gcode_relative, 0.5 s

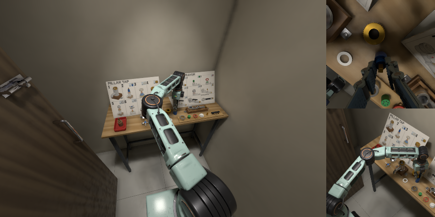R 652 -122 67, -1 0 -100, 87 -49 -1, 21. Base. Camera 2 118 673, 73 -15 -67, -20 -98 0

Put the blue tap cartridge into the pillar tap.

G91 G1 X-6.3 Y11.0 Z24.5 A0.0 B0.0 C-4.3 S0.0
